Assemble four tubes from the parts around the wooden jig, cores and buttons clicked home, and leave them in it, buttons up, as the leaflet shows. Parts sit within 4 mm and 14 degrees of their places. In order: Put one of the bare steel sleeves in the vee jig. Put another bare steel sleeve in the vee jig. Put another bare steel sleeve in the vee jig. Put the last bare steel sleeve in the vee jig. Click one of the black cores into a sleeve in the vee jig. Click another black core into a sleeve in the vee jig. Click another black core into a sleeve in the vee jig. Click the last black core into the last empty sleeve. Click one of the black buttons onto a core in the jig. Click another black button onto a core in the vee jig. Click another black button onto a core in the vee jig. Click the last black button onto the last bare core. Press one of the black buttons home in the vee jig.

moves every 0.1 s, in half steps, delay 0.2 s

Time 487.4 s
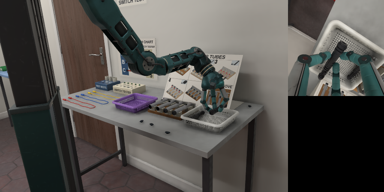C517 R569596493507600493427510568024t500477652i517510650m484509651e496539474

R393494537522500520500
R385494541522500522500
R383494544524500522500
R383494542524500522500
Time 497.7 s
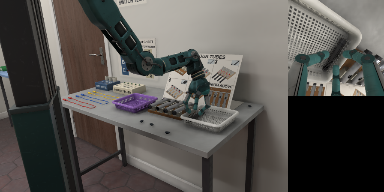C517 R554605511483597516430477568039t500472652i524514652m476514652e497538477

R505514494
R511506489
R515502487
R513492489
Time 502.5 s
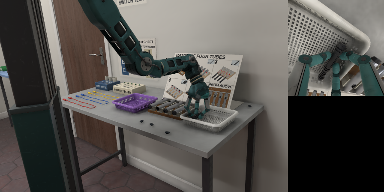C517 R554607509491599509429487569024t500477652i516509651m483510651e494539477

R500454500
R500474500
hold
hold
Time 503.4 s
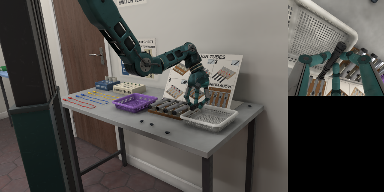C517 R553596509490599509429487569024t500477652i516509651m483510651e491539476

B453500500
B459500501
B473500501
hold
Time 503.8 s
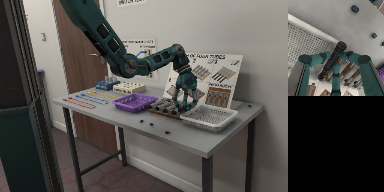C517 R537596506491599509429487569024t500477652i516509651m483510651e477539474

hold
hold
hold
hold
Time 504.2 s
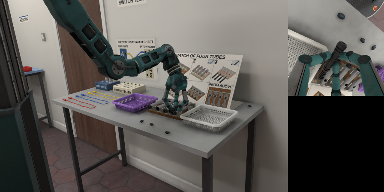C517 R531596505491599509429487569024t500477652i516509651m483510651e471539472

hold
hold
hold
R477498508511500511500
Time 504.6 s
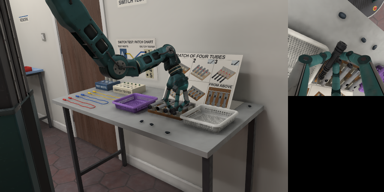C517 R530596505491599509428487569024t500477652i516509651m483510651e471539472

R443492515522500522500
R411492521533502533500
R394498529541502541500
R390506531546502542500
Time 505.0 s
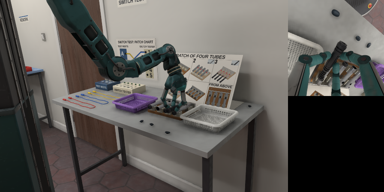C517 R523595508480596520431472567023t500477652i516509651m483510651e467542469

R394512529544500543500
R416520523535500535500t500505498i499498499m501498499
R443526517524502524500
R471520508511502513500
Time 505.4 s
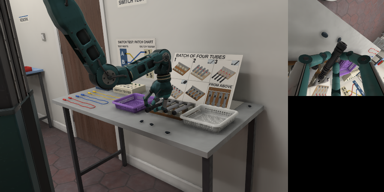C517 R499596514455576547445435553023t500477652i516509651m483510651e459547461

hold
Ri499498500m501498500
hold
R500504500i499498500m501498500
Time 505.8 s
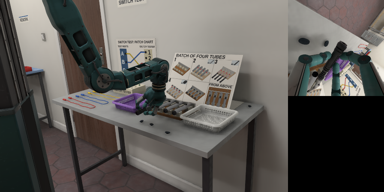C517 R493599516449568553451427548023t500478652i516509651m483510651e458547460

R498520502502500500500i499498499m501498499
R500534506i499498499m501498499
R507530509i499498499m501498499
R513516515500500498500i499498499m501498499
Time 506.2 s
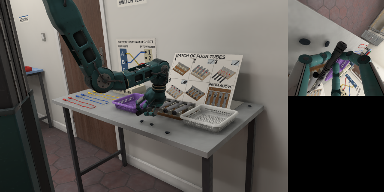C517 R493602517449568553452426547024t500478652i516509651m483510651e458547460

R515506515i499498499m501498499
R513500515i499498499m501498499
R515498517i499498499m501498499
R520498520i499498500m501498500
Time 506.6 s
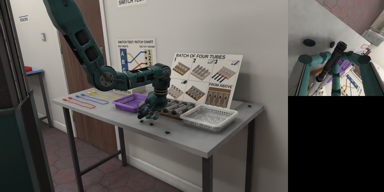C517 R496605520449568553451427547023t500478652i516509651m483510651e461546462

R524498524i499498500m501498500
R529496530i499498499m501498499
R526496528i499498499m501498499
R520498520i499498499m501498499
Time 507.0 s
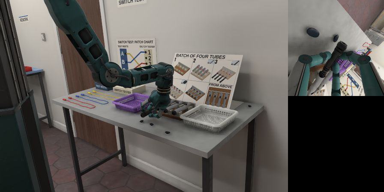C517 R499605523449568553451427547024t500478652i516509651m483510651e465544465

R515500517i499498499m501498499
R513500513i499498499m501498499
R509498509i499498500m501498500
R504500504i499498500m501498500
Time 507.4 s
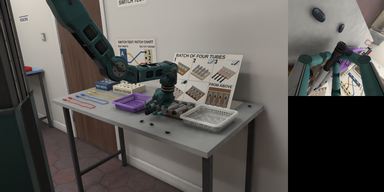C517 R505605529449568553451427547023t500478652i516509651m484510651e472539471

Ri499498500m501498500
Ri499498499m501498499
Rt500504498i499498499m501499499
Rt500501500i500499500m500499500
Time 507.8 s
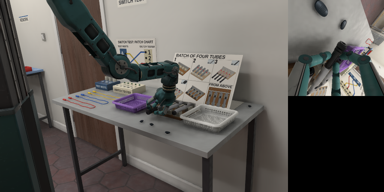C517 R505605530450568553451427547024t500478652i516509651m483510651e472539471

Rt500499500i501500500m499500500
Rt500499500i502501500m499501500
Rt500498500i502501500m498501500
Ri503502500m497502500
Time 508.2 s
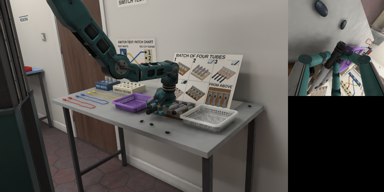C517 R505605530450568553451427547025t500476653i517510651m483510651e472539471

Rt500495500i506504501m494504501
Rt500495500i506504501m494504501
Ri505503501m495503501
Rt500499500
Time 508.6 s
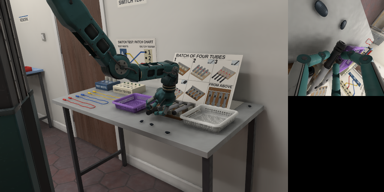C517 R505604530450568553451427547035t500472653i521512652m479512652e472539471

hold
Ri501501500m499501500
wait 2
R498502502487498489500
R496504504472496476500
